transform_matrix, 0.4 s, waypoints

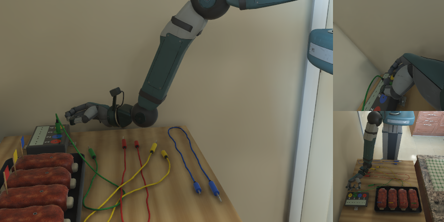R 765 -253 73, 95 26 -18, 26 -97 -2, 9, tips 17 30 106, 18 64 108, 6 44 74. Base. Camera 583 795 444, -10 -94 -32, -99 11 0
matrix: 0.182 0.257 0.949 0.765 0.031 -0.966 0.256 -0.253 0.983 -0.017 -0.184 0.073; gripper: 0.009; thumb: 0.017 0.030 0.106; index: 0.018 0.064 0.108; middle: 0.006 0.044 0.074
base: 0.000 0.000 0.000

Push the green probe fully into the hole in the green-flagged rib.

matrix: 0.481 0.396 0.782 0.738 0.359 -0.903 0.237 -0.238 0.800 0.167 -0.576 0.070; index: 0.017 0.064 0.107; middle: 0.007 0.044 0.074
